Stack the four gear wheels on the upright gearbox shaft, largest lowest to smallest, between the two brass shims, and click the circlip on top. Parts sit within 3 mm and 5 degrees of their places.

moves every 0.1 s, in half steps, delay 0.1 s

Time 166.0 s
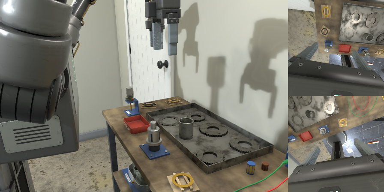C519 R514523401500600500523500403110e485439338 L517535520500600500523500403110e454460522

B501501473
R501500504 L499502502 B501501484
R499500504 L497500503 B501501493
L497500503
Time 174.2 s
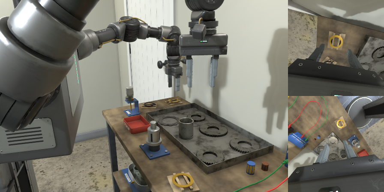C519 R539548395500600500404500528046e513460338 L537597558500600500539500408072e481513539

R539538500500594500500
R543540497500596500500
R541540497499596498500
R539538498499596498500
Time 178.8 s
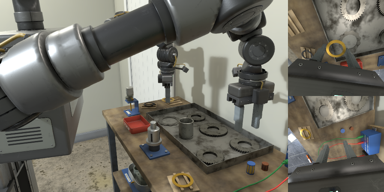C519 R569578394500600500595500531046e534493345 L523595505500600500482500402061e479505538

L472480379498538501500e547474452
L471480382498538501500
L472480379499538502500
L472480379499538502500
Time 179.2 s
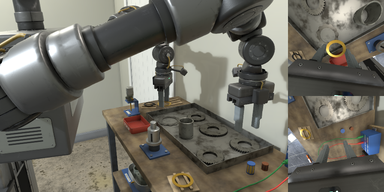C519 R569578394500600500595500531046e534493345 L517591480501600500455500411061e490499527

L471480382501538502500
L471480382500538500500e554470409
L472480379498538501500e550470400
L471480382498536501500e544472399
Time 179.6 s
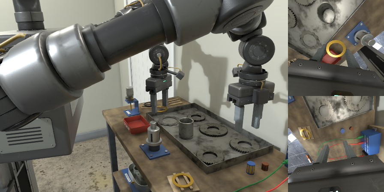C519 R569578394500600500595500531046e534493345 L511586455500600500432501427061e502494507

L474484393498532501500
L481498422500526500500
L488512456500516500500
L495512481498506501500
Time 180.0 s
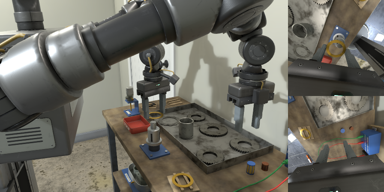C519 R569578393500600500595500531046e534493345 L506585435500600501418501443061e508492490

hold
hold
hold
hold
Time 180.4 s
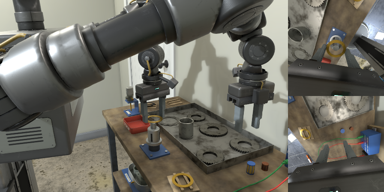C519 R569578394500600500595500531046e534493345 L506586434500600500417500444061e508492490

hold
hold
hold
L497520503
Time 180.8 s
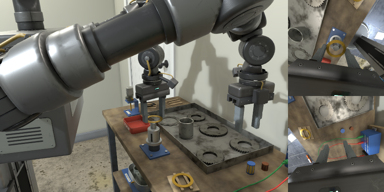C519 R569578394500600500595500531046e534493345 L506586434500600500417500444061e508492490

L495538505
L497544503
L501538502
L500532500
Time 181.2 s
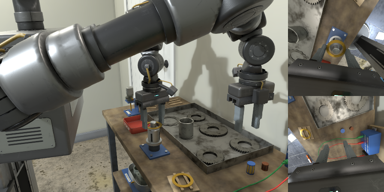C519 R569578394500600500595500531046e534493345 L505594434500600500417500444061e511499490

L498530501
L498540501502500499500
L500550500
L500544500e510532491
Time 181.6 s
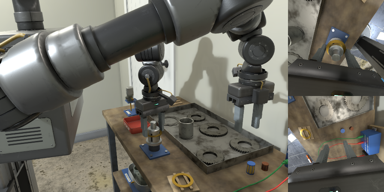C519 R569578394500600500595500531046e534493345 L505603435500600501417500444061e513507488

L500532500e506518498
L500516500e503512497
hold
hold
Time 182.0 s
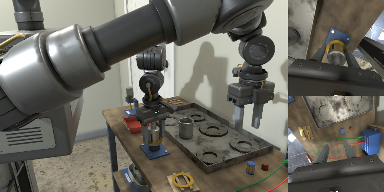C519 R569577394500600500595500531046e534493345 L505607434500600500417500444061e514510487

hold
L500502500500500500510
L498500501500500500509
hold
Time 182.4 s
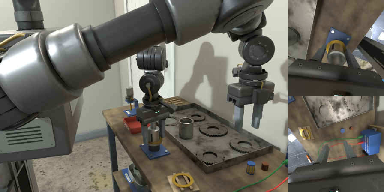C519 R569578394500600500595500531046e534493345 L505607434500600500417500444071e514510487

L500500500
L500496500
L500480500
L500458500
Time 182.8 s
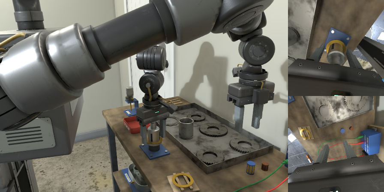C519 R569578394500600500595500531046e534493345 L505605435500600500417500444070e514509488

L502432499
L500412500
L499406498
L500410500e466424511
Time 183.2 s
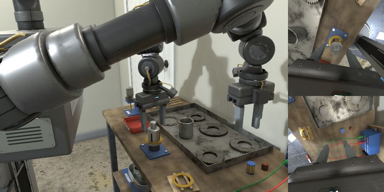C519 R569578394500600500595500531046e534493345 L505588434500600500417500444070e509495490

L498432501e472440510
L498456501
L500478500
hold
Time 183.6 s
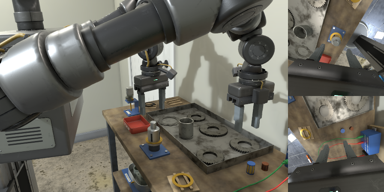C519 R569577394500600500595500531046e534493345 L505578434500600500417500444070e505486491

hold
hold
B500500501
B501500511
B503500528
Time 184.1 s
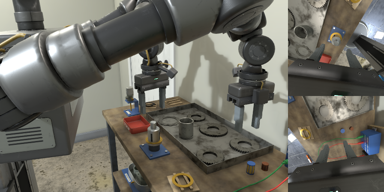C519 R569578394500600500595500532046e535493346 L505578435500600500417500444070e504486492

R499500504 B504500545
R500500508 B505500555
L498500507 B505500558
R499498502 B505500553
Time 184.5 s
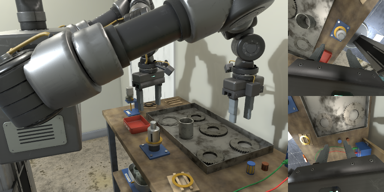C519 R570578416500600500589500545046e544493366 L501578447500600500426500433070e490486505

B503500540
R501500496 L500500494 B502500521
R502500493
R502500493 L503500495
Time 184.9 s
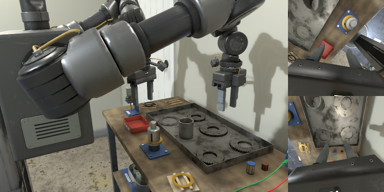C519 R569578432500600499585500553046e547493376 L497578456500600500433500426070e483486511

hold
hold
hold
R503516518500506500500 L523506510500506500476
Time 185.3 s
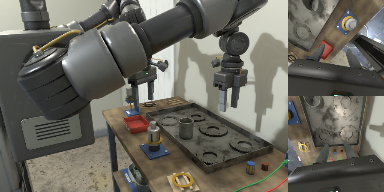C519 R569578431500600500585500553046e547493376 L497578455500600500433500426070e483486510

R510534537502512501500 L553514521500512500500
R518556559504518501500 L583524534498516499500
R522570575504522501500 L603530545498520499500
R518574574504522501500 L610532549498524499500e515528496
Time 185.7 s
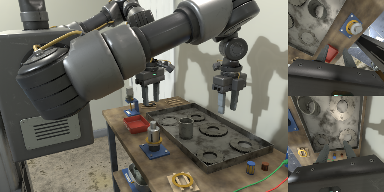C519 R572586440499600502590500544046e545503388 L510581460500600499426499432046e485492512

R513568563504520501500 L612532549498526499500e519524487
R507556535 L614530546499524496500e525526477
R504544515502504499500 L613530544499524496500e531530467
R503526503 L614530546499524496500e534530456
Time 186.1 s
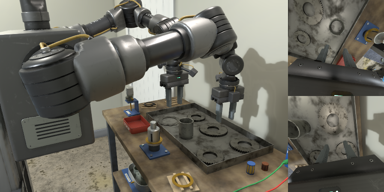C519 R574599451498600504594500534046e542515398 L534588471500600497415498447046e490498507

L614532546499524496500
L607532544499524496500
L595536537499522496500
L564538524501514496500
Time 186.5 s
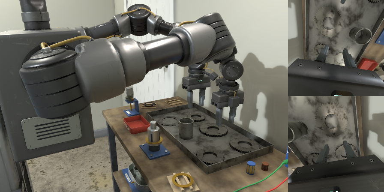C519 R574602451498600504594500534046e542516398 L557595480500600496407498462046e499508493

L532538510501506496500
L511526503
L502510501
hold
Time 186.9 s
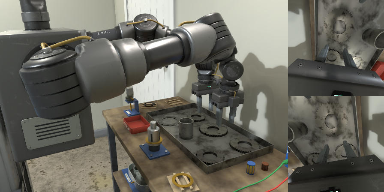C519 R574602451499600504594500534046e542516398 L563602483501600496406500467046e501513489

hold
hold
hold
hold
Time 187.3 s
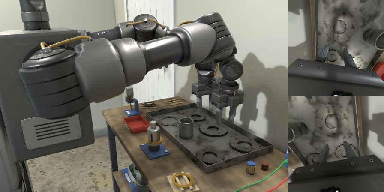C519 R574602451498600504594500534046e542516398 L563602482502600496406500466046e501513490

hold
Le502514499
Le504528499
Le504530499
Le505528495
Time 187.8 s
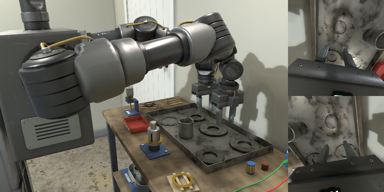C519 R574602451499600504594500534046e542516398 L563601482502600496406500466046e501518490

R500502500 L500504500
R499520502500502500500 L499522502e502528493
R497544503 L497542505
R499556504 L497556505
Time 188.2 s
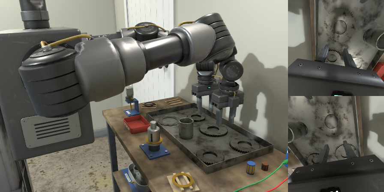C519 R574605452498600504594500533046e541519399 L563605483502600496406500466046e502524489

R503556503 L501556504
R500544500 L500544500
R499530498 L500530500
R499514498 L500514500
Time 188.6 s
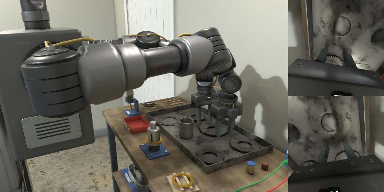C519 R574615452498600504594500533046e541526401 L563615483501600496406500466046e502530487

R498504501
R497500505 L501500496
R496500509 L502500491
R497500511 L503500489
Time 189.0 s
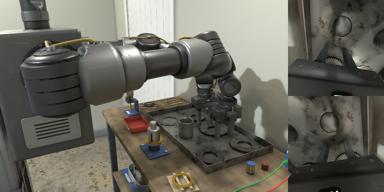C519 R574617453498600504594500533046e540527402 L563617483502600496406500466046e503531487

R496498509 L504498491
R496498509 L503498489
R496500509502500499492 L503498489498502501492
hold
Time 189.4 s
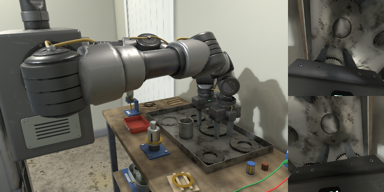C519 R574616453499600503594500533047e539527403 L563617483501600497406500466047e503531484

hold
L503500487498500499500
hold
hold
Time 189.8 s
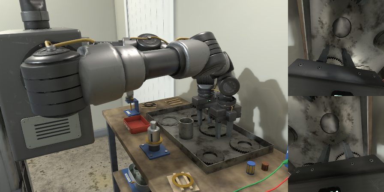C519 R574616453499600502595500533039e539527403 L563616483501600498406500466039e503531484

R495482512 L505484486
R495462512 L505464486
R493434512 L503434487
R490416511 L500416485
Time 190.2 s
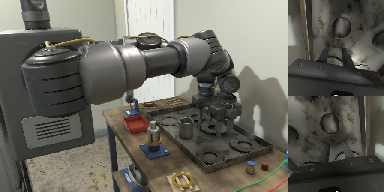C519 R575612453499600502595500533039e540522402 L564612483501600498406500466039e503527486

R489406511 L498406486
R483408507 L493408481
R464428495e516434459 L473428470
R440444483 L451446457
